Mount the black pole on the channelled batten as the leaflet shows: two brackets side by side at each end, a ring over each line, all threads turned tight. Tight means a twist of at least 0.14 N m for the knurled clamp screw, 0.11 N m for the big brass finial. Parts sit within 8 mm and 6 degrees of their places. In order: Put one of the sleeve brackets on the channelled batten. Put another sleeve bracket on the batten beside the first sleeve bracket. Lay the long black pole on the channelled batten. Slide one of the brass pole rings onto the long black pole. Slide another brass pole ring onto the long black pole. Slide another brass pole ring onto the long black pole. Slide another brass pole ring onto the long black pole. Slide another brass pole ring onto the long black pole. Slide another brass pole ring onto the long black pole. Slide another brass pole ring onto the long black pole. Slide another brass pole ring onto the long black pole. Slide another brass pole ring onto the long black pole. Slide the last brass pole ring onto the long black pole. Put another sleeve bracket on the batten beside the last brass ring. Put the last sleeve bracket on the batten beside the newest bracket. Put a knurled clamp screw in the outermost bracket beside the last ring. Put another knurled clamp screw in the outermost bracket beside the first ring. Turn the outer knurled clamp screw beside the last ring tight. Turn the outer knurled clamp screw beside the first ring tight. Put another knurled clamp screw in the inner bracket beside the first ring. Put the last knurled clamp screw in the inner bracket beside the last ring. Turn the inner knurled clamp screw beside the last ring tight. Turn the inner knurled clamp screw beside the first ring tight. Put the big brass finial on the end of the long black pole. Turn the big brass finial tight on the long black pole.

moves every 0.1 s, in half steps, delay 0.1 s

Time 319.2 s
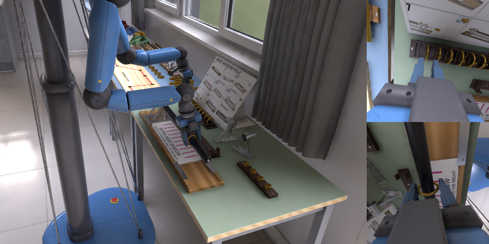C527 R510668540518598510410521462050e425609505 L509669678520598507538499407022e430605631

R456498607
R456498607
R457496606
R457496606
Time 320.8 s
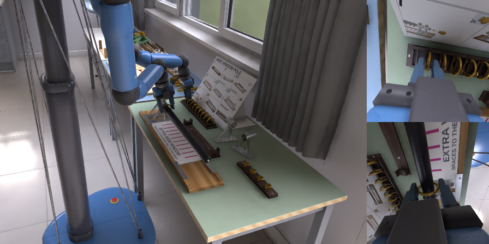C527 R483667605518598511410521462050e447611523 L511682679519598508538500407022e435603633

R502508499
R502508499
R499504498498500501514 L499498498500500500478
R499502498
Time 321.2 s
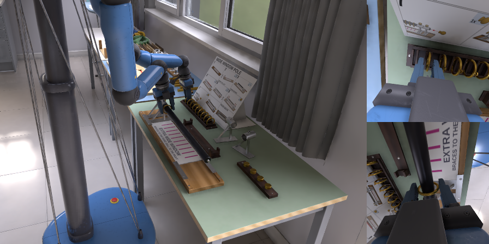C527 R483668605518598511410521462050e448611523 L511682679519598508538500407022e435603633

L500500500
hold
hold
hold
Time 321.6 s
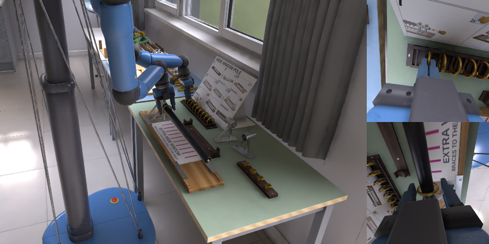C527 R483668605518598510410520462064e448611523 L511682679519598508538500407006e435603633

R500494500 L499494498
R501472497504500499500 L494472496
R504450494509500501500 L486448492
R509444484518500508500 L479422485495500498500
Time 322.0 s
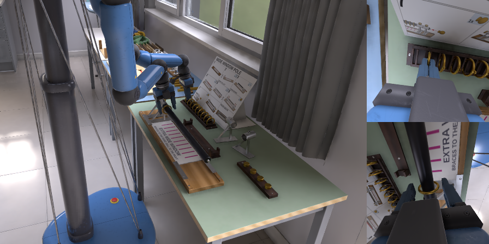C527 R484664605518598512410521462064e447611521 L511678679519598508538500407006e432605631

R516448475530502512500 L474406471490500495500
R526450462548502518500 L474406448482498492500
R533450453561502524500 L476414426471498486500
R535456452565502524500 L483430410461500483500
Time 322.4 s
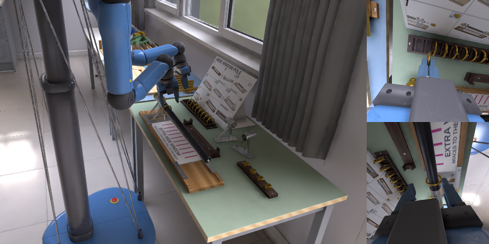C527 R488653598507592539407520469064e440611507 L505659670525597499538489408006e423608626

R537464456565502524500 L490446401454500481500
R537470458563502525500 L496460394451500478500
R538472455563502525500 L498470389446500478500
R540474453566500526500 L501474382444500477500
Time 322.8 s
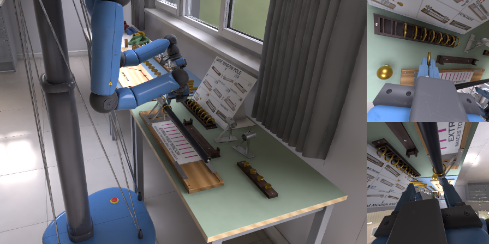C527 R496645588492563577403514479064e429610507 L503648648539586468534454418006e415610621

R541476452566500526500 L503476374441500474500
R538478453561498524500 L503480370439500474500
R532482460551498521500 L504482372439500476500
R525486469539498517500 L505484374440502478500
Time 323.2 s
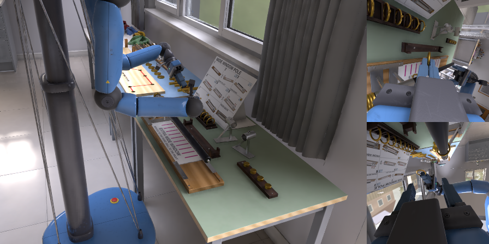C527 R504640578484519597402505483064e438611513 L504643621552557436522419446006e405611614

R517490478526498511500 L504486376442502477500
R510494487516500507500 L502488383447502480500
L501490392452502482500
L500494412462502485500
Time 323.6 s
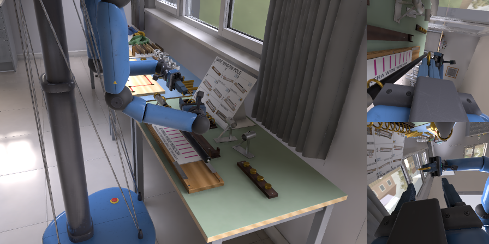C527 R508638573483500599401500483064e443611513 L505640595556519420507402482006e399611612

L500496438473502491500
L501498463483500496500
L501500485
hold
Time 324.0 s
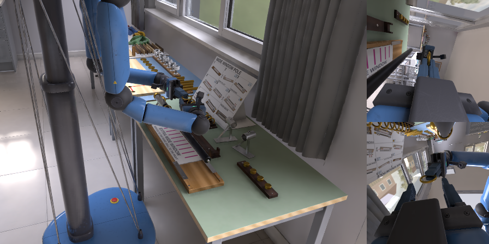C527 R508638573483500599401500483064e443611513 L505639583556500417500400500006e399611612

L500500500
hold
R496500512500498500500
R491502533
R491502544
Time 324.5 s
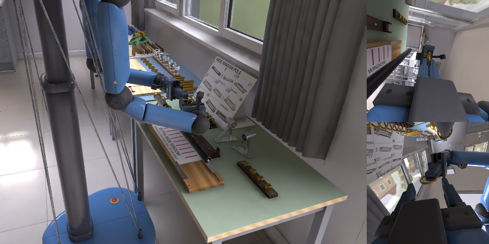C527 R507638575482500598402500482064e443611513 L505639583557501417500400500006e399611612

R491502542
R493500531500500500481
R497500514
hold
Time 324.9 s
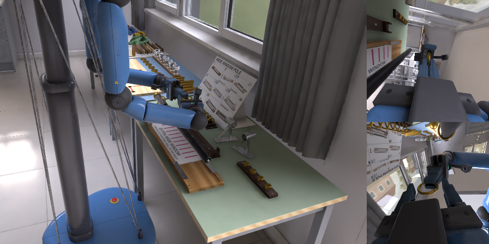C527 R505639583482500598402500482064e442611513 L505639583557500418501400500006e399611612

hold
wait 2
R498500501500500500493 L500500500500500500516
R498500501500500500504
hold
